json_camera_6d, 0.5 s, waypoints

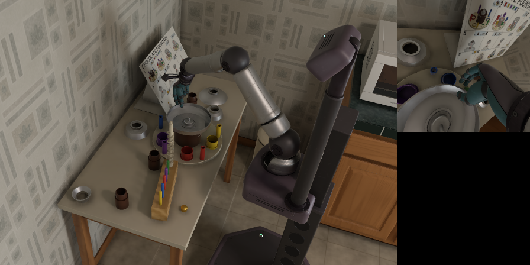R -88 -136 2010, 6 89 44, -39 -39 84, 21, tips 15 29 124, 23 64 125, 6 64 125, -10 41 66, -21 39 60. Base. Camera 1398, 7 -74 -67
{"arm": {"position": [-0.088, -0.136, 2.010], "rotation": [-0.921, 0.219, -0.323, -0.386, -0.389, 0.837], "gripper": 0.021, "thumb": [0.015, 0.029, 0.124], "index": [0.023, 0.064, 0.125], "middle": [0.006, 0.064, 0.125], "ring": [-0.010, 0.041, 0.066], "little": [-0.021, 0.039, 0.060]}, "base": [0.000, 0.000, 0.000]}

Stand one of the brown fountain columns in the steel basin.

{"arm": {"position": [-0.060, -0.201, 2.041], "rotation": [-0.937, 0.085, -0.339, -0.332, -0.520, 0.787], "gripper": 0.072, "thumb": [0.015, 0.003, 0.124], "index": [0.023, 0.090, 0.125], "middle": [0.006, 0.090, 0.125], "ring": [-0.010, 0.040, 0.066], "little": [-0.021, 0.039, 0.060]}, "base": [0.000, 0.000, 0.000]}
